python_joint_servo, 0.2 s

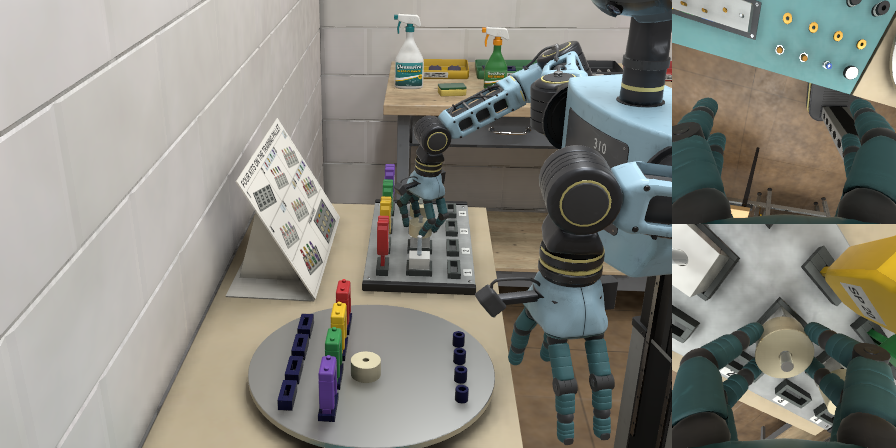R joints 85 122 -113 119 71 -61 63, 234 -536 73, 6 -11 -99, 49 -86 12, 34, tips 19 -25 131, 19 26 131, -19 26 131, -19 -26 131. L joints 25 109 -12 110 -69 97 -74, 358 442 338, 0 0 -100, 0 -100 0, 112, tips 19 66 131, 19 -66 131, -19 -66 131, -19 66 131. Torso joints 797. Base. Camera 688 1088 843, -14 -90 -42, -99 16 -2
right.servo_j([1.477, 2.123, -1.974, 2.081, 1.244, -1.068, 1.107])
right.gripper.move(0.034)
right.move_thumb(0.019, -0.025, 0.131)
right.move_index(0.019, 0.026, 0.131)
right.move_middle(-0.019, 0.026, 0.131)
right.move_ring(-0.019, -0.026, 0.131)
left.servo_j([0.433, 1.899, -0.210, 1.926, -1.204, 1.687, -1.300])
left.gripper.move(0.112)
left.move_thumb(0.019, 0.066, 0.131)
left.move_index(0.019, -0.066, 0.131)
left.move_middle(-0.019, -0.066, 0.131)
left.move_ring(-0.019, 0.066, 0.131)
torso.move(0.797)
base.move(0.000, 0.000, 0.000)

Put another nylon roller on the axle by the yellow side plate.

right.servo_j([1.477, 2.128, -1.968, 2.082, 1.250, -1.073, 1.101])
right.gripper.move(0.041)
right.move_thumb(0.019, -0.029, 0.131)
right.move_index(0.019, 0.030, 0.131)
right.move_middle(-0.019, 0.030, 0.131)
right.move_ring(-0.019, -0.030, 0.131)
